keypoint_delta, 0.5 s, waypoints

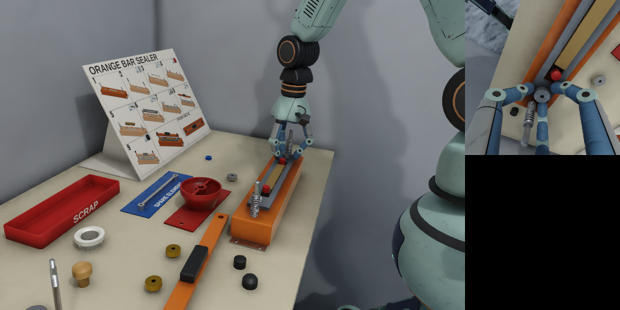R 160 360 903, 1 100 0, -95 1 32, 33, tips 0 -25 146, 21 12 147, -21 12 146. Base. Camera 437, 3 38 92, 100 -7 0

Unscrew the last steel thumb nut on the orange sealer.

R500500501487501504512500496t500506500i492495500m503498500 B500500500
